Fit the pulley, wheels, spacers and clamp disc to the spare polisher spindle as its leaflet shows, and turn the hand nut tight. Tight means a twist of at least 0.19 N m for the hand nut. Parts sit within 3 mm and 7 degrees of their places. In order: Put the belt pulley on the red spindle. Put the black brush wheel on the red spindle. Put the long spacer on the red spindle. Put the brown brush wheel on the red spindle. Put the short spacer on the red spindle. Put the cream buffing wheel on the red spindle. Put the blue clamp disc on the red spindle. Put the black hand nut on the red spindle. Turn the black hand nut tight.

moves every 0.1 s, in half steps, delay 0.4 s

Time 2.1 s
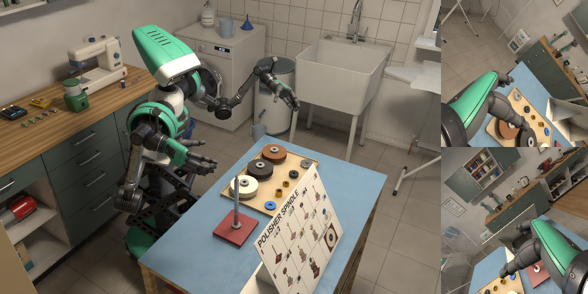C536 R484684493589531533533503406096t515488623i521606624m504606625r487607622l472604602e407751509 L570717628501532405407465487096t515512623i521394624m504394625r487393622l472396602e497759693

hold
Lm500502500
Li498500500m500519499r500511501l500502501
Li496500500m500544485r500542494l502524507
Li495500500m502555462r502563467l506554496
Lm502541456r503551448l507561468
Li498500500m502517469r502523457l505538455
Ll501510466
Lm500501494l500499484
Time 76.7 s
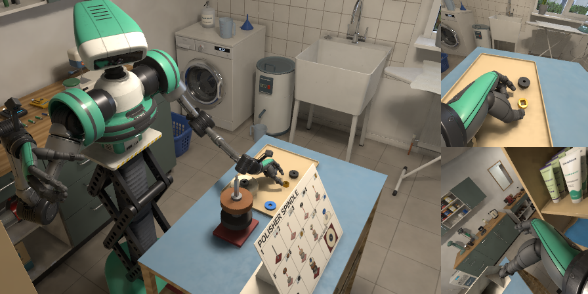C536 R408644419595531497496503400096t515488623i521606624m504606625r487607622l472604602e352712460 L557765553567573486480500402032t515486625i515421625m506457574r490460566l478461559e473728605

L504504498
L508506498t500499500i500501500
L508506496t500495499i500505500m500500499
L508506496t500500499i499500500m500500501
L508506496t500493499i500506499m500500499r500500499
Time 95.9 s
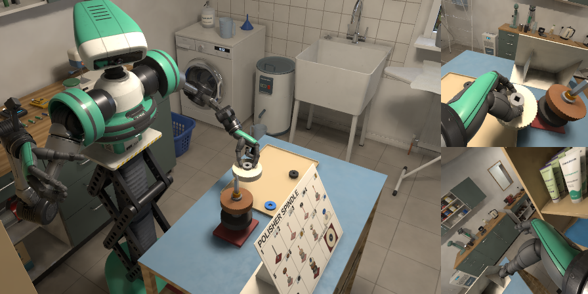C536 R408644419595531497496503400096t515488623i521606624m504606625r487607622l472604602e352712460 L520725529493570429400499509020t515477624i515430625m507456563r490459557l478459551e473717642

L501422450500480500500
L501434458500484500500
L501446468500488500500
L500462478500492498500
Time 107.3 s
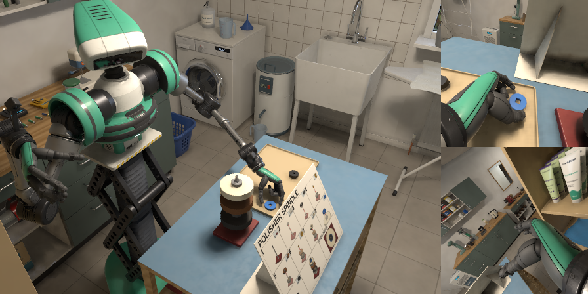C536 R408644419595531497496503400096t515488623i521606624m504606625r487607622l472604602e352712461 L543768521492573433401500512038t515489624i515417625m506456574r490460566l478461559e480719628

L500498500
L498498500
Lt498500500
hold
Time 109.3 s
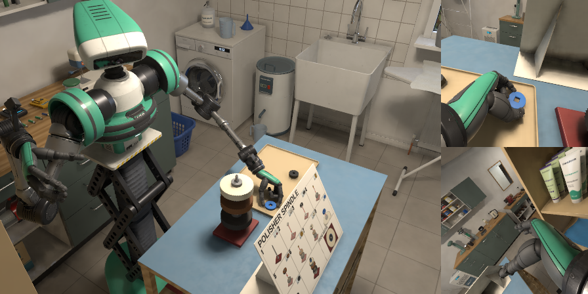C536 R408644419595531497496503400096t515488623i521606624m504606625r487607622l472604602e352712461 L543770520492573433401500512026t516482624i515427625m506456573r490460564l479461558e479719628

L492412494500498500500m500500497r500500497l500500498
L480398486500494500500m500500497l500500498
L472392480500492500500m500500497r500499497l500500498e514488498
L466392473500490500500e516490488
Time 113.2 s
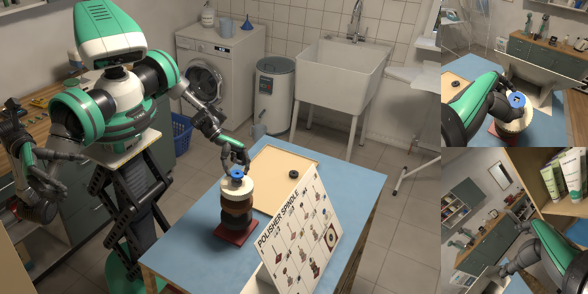C536 R408644419595531497496503400096t515488623i521606624m504606625r487607622l472604602e352712461 L508706492507570429401499489026t516482624i515427625m506455563r490458556l478458551e486716597

L500510500
L500510500
L500510500
L500512500
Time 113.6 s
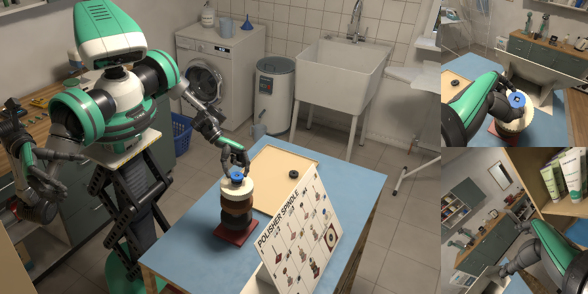C536 R408644419595531497496503400096t515488623i521606624m504606625r487607622l472604602e352712461 L508709492507570429401499489026t516482624i515427625m506455563r490458556l478458551e486717598

L500512500
L500514500
L500510500
L500510500
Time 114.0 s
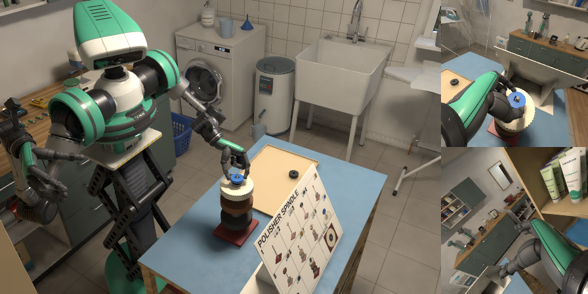C536 R408644419595531497496503400096t515488623i521606624m504606625r487607622l472604602e352712461 L508711492507570429401499489026t516482624i515427625m506455563r490458556l478458551e485718599

hold
hold
hold
L502500500500500500500
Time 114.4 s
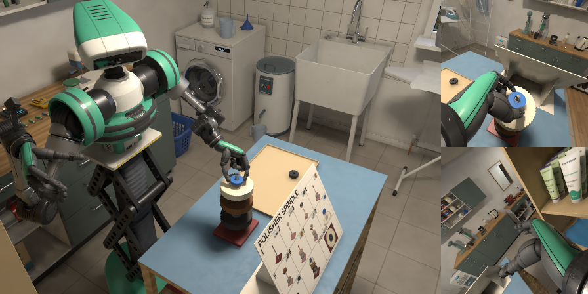C536 R408643419595531497496503400096t515488623i521606624m504606625r487607622l472604602e352712461 L508712492507569428401499489026t517482624i516427625m506455563r490458556l478458551e485718600

hold
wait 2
L500500500
hold
hold
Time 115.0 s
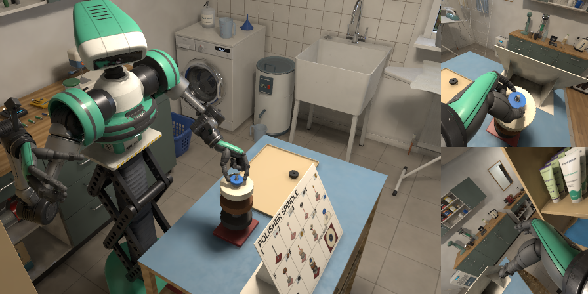C536 R408644419595531497496503400096t515488623i521606624m504606625r487607622l472604602e352712461 L508712492507569428401499489026t517482624i516427625m506455563r490458556l478458551e484718600

hold
Lt500483497i501516496r500499500
Lt500492499i500508499
Lt500501500i501500500r500501500
Li500499500r500501500
Lt500501500i500498500
Lt500502500i500498500
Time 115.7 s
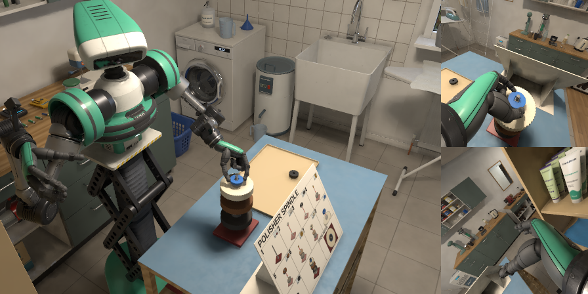C536 R408643419595531497496503400096t515488623i521606624m504606625r487607622l472604602e352712461 L508712492507569428401499489027t516483624i515427625m506455563r490457556l478458551e484718600

Lt500503500i500497500
Lt499506500i500493500m500501505r500502502l500500502
Lt499504500m500502507r500501506l501502505
Lm500502508r500500505l500501503
Lm500500506r500500504l501502505
L498496512m500499504
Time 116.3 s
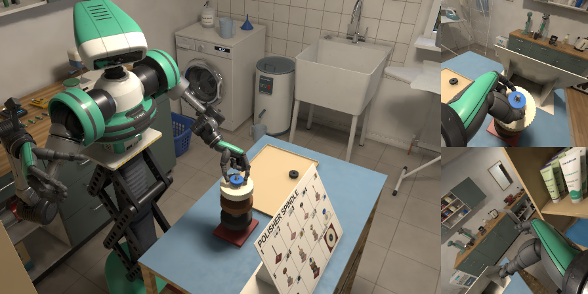C536 R408644419595531497496503400096t515488623i521606624m504606625r487607622l472604602e352712461 L508712492507569428401499489032t516486624i516423625m506455563r490458556l478458551e484718600

L495494530m500499503r500500502
L501494556504500500500r500500502l500500502
L509494578506500500500r500500502
L527506584512502500500r500500502e509486580
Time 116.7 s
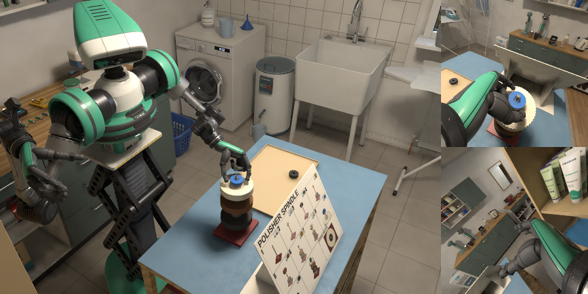C536 R408643419595531497496503400096t515488623i521606624m504606625r487607622l472604602e352712461 L508712492507569428401499489038t516490624i516418625m506457572r490459562l478460557e484718600

L547530577518506500500e511478580
L565548567524508500500e511474574
L571554563526508500500e507476566
L573552563524506500500e505474558
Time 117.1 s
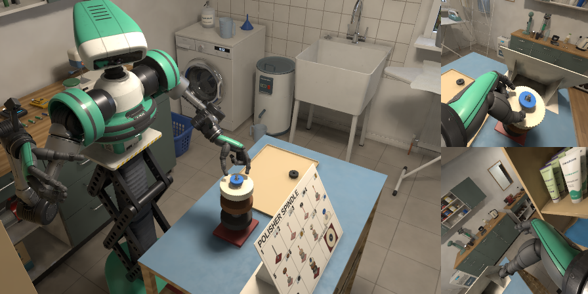C536 R408644419595531497496503400096t515488623i521606624m504606625r487607622l472604602e352712461 L509711504507571430401500489038t515490624i516418625m506456574r490460565l478461559e485718612

L571554563524506500500e505472552
L571554563524506500500
L569554563526506500500
L569554563524506500500
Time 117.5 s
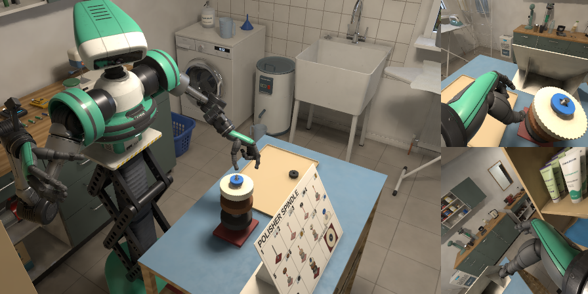C536 R408644419595531497496503400096t515488623i521606624m504606625r487607622l472604602e352712461 L521721518504581442400501494038t515490624i516418625m506456574r490459566l478461559e487713626

L569554561524506498500
L571554561524506498500
L571554561526506498500
L571554563526506500500e508482508
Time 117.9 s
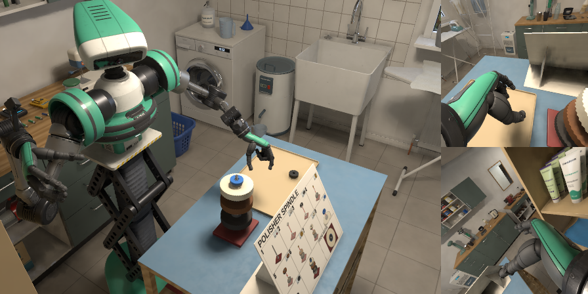C536 R408643419595531497496503400096t515488623i521606624m504606625r487607622l472604602e352712460 L535732531502590456400501499038t515490624i516418625m506456574r490459566l478461559e487708634

L569554563524506500500e508484504
L569554563524506498500e508488498
L569556561524506498500
L565552557522506498500
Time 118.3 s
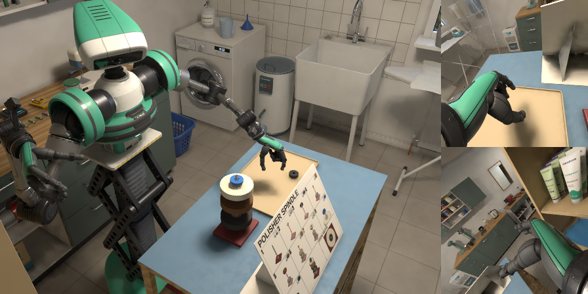C536 R408643419595531497496503400096t515488623i521606624m504606625r487607622l472604602e352712460 L549744544500596472400501504038t515490624i516418625m506456574r490459566l478461559e488705636

L559548553520506500500
L549540543518504500500
L539532535514502498500
L524518522508502498500
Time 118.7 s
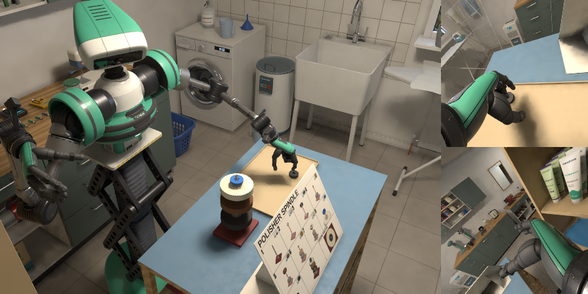C536 R408643419595531497496503400096t515488623i521606624m504606625r487607622l472604602e352712461 L563755557500599489400501508038t515490624i516418625m506456574r490459566l478461559e490703635

L510508510
hold
hold
hold
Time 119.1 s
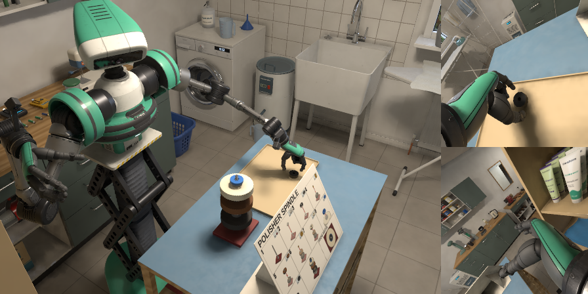C536 R408644419595531497496503400096t515488623i521606624m504606625r487607622l472604602e352712461 L573763566499600500401499511038t515490624i516418625m506456574r490459566l478461559e491703632

Lt500499500
L500504498t500494500i500505500m500500499
L500508496t500498500i500501500m500501500
L498512494t500494500i500505500m500500499
L498510496t499501500i499498500m500500501
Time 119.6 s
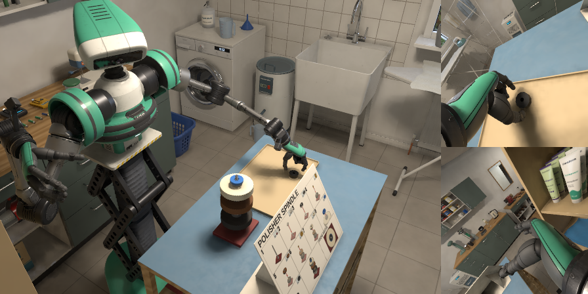C536 R408643419595531497496503400096t515488623i521606624m504606625r487607622l472604602e352712461 L573763566500600500401500512038t515490624i516418625m506456574r490459566l478461559e491703632

L498510496
L500510496500500498500
L500512496t500501500i500499500
L500512496
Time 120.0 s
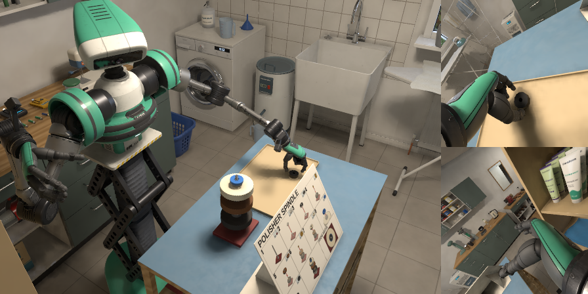C536 R408643419595531497496503400096t515488623i521606624m504606625r487607622l472604602e352712461 L573765566499600500401499512031t515485624i515422625m506457574r490459566l478461559e491704631

L500510498
L500510500
L500510500
L500512500
